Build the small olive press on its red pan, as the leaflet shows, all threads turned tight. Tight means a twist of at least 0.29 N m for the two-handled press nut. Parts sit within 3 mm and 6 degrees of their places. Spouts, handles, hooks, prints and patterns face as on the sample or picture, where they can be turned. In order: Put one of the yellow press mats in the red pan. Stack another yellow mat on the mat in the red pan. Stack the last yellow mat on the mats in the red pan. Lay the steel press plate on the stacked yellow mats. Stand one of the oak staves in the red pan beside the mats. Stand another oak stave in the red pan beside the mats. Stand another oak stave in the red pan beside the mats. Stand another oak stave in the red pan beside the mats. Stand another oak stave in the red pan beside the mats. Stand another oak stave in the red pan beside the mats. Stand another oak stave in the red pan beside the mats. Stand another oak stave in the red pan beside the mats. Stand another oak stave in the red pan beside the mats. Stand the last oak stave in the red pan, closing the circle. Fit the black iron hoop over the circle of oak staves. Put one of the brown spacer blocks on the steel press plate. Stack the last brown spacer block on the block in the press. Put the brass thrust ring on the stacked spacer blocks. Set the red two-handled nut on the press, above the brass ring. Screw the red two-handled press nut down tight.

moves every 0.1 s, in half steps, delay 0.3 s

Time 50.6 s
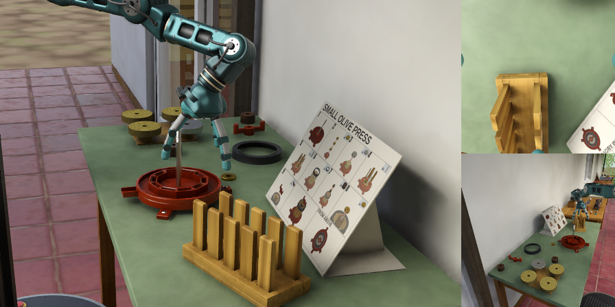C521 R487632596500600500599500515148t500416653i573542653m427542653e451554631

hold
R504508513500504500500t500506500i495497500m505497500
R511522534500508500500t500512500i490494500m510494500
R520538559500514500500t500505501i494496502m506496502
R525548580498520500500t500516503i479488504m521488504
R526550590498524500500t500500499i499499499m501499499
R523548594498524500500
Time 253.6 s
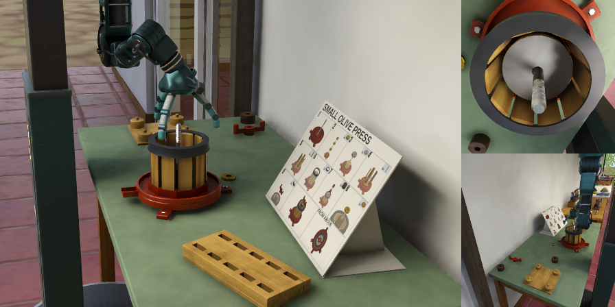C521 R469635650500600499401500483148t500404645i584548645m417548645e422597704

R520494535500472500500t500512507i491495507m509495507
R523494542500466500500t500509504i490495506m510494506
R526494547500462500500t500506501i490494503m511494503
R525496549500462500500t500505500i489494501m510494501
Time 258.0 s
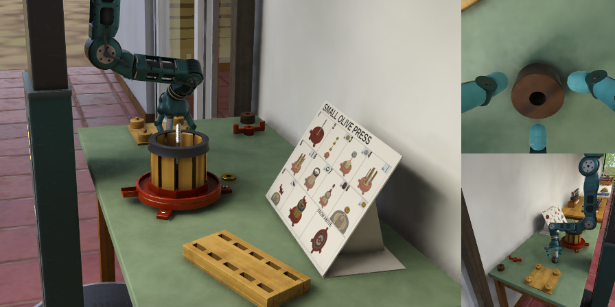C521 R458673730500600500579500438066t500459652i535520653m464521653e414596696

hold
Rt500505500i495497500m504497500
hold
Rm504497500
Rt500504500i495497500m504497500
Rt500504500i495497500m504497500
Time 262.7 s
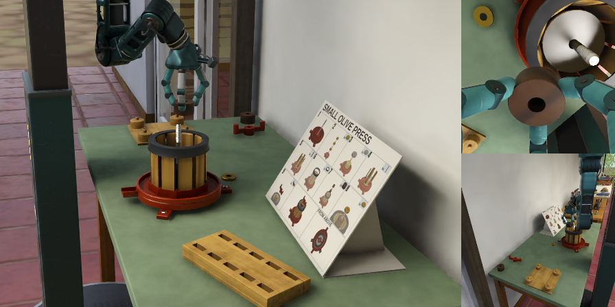C521 R471623666500600500410500457046t500468652i526515652m473516652e420597705

R496494456498528499500i481487491m518487492
R498498470500520500500i481487491m518487492
R497500484500512500500i481487491m518487492
R498500493i481487491m518487492
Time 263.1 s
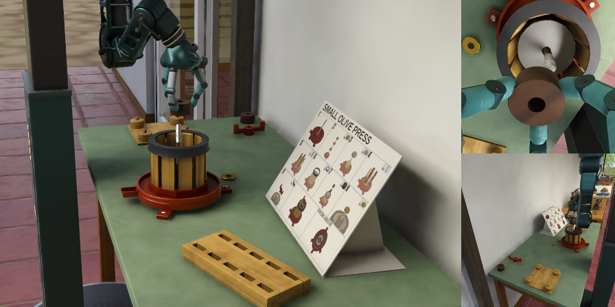C521 R469620654500600500401500483046t500468652i526515652m473516652e424597700

Ri482487491m518487492
Ri482487491m518487492
Ri482487491m518487492
R499508502i482487491m518487492
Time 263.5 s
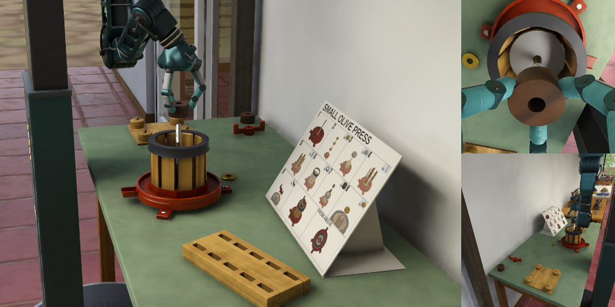C521 R469620650500600500400500494046t500468652i526515652m473516652e425597698

R499520504499500497500i482487491m518487492
R499524504i482487491m518487492
R499520504i482487491m518487492
R499518502i482486491m518487492
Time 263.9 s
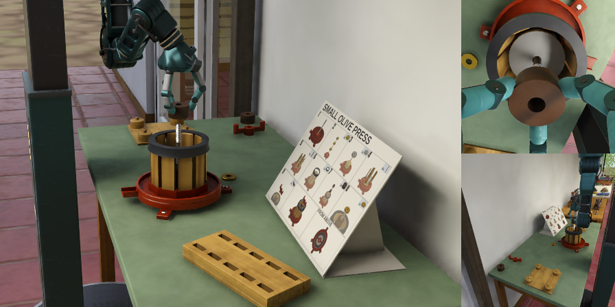C521 R469620650500600500400500493046t500468652i526515652m473516652e424597699

R500516500i482486491m518487492
R500522500i482486491m518487492
R500532500i482486491m518487492
R500546500i482486491m518487492
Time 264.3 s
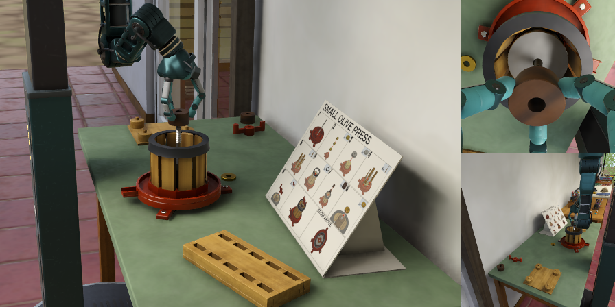C521 R468625651502600499400502493046t500468652i526515652m473516652e423597702

R500558500i482486491m518487492
R500564500i482486491m518487492
R500562500i482486491m518487492
R500552500i482486491m518487492
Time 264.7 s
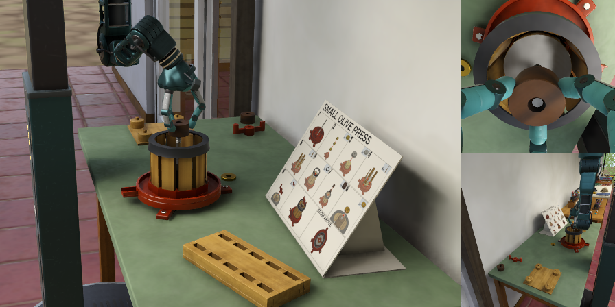C521 R469634650501600500400501494045t500468652i526515652m473516652e421597705

R500534500i482486492m518487492
R500516500i482486492m518487492
Ri482486492m518487492
Ri482486491m518487492
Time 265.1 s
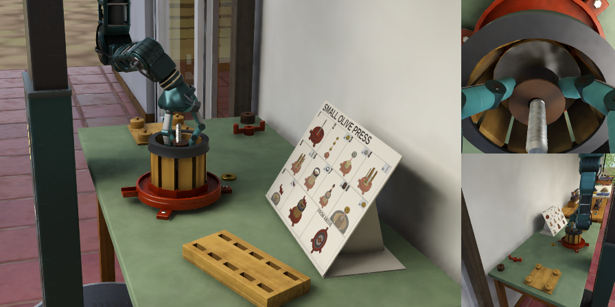C521 R469646650501600500400501494045t500468652i526515652m473516652e420597707

Ri482486491m518487492
R500500500i482486491m518487492
Rt500508497i491493496m509493496
Rt500501500i499500500m501500500
Rt500499500i501500500m499500500
Rt500499500i501501500m499501500
Rt500498500i501501500m498501500
Rt500498500i502501500m498501500
Rt500496500i503502500m496502500
Rt500498500
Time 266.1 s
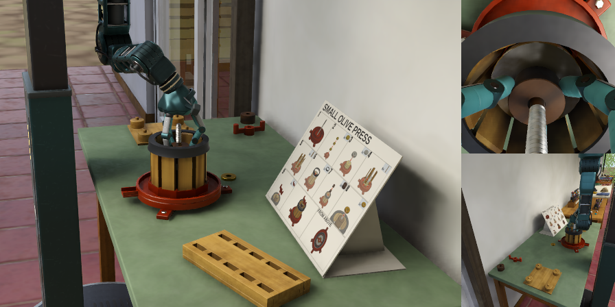C521 R469648650502600499400502494050t500466652i528516653m471517652e419597708

Rt500500499m496502500
Rt500501500
R500486500i503502500m496502500
R500460500
R501440498498496499500i503502500m499501500
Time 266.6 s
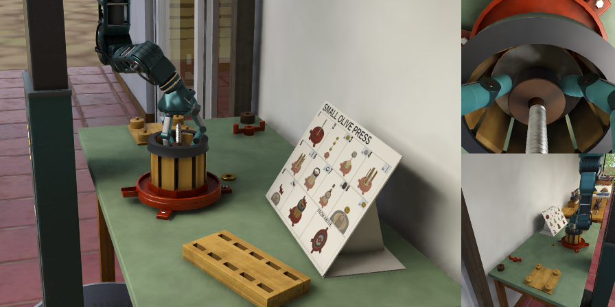C521 R469648650501600499400501494054t500463652i529517652m469518652e419597708

R499434497497492501500m501500500
R502438501499484504500t500499500
R506444508498472506500
R512450521497466503500
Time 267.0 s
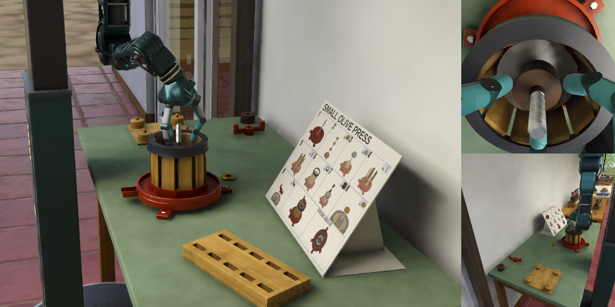C521 R469640650502600499400502492059t500463652i532518652m466520652e420597707

R521456535497464501500
R527462554499464502500
R535466570500464500500
R539474582501464498500
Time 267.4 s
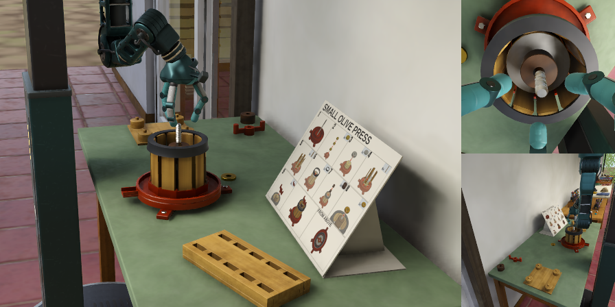C521 R470627652500600496403499474059t500462652i533519653m467519652e422597702

R540482591501466498500
R540490597503468499500
R537498598503468499500
R535502599503470499500
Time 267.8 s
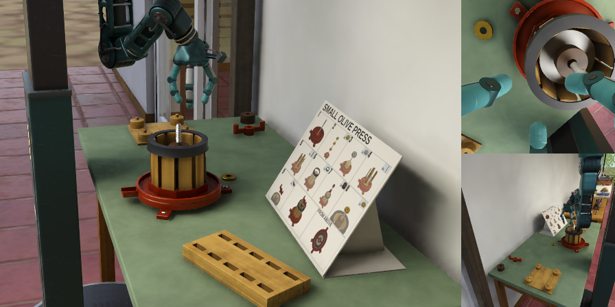C521 R477620667501600495414498449059t500462652i533519653m467519652e423597701

R532504601503472497500
R532506602503472497500
R530508602505472498500
R528510601505472498500
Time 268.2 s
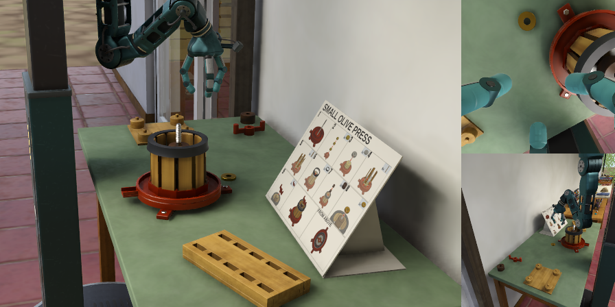C521 R485619688502600495429498429059t500462652i533519653m467519652e421597701

R528510601503472497500
R530508602502472494500
R532506602504474495500
R532506601504474495500
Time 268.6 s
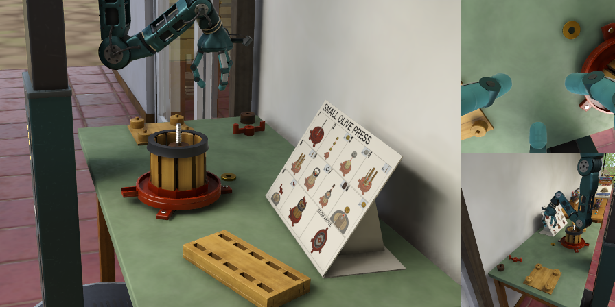C521 R492620710504600498446500416059t500462652i533519653m467519652e424597700

R532506601502474494500
R532504601502474494500
R532502602502474494500
R530500602502476494500
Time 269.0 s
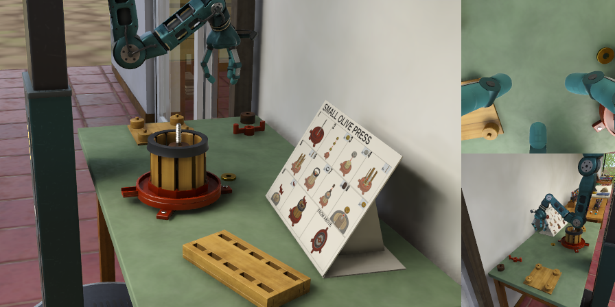C521 R498621733508600499465502406059t500462652i533519653m467519652e432597702

R528500601502476494500
R528500601500476494500
R525500602500474494500
R525500602500474494500
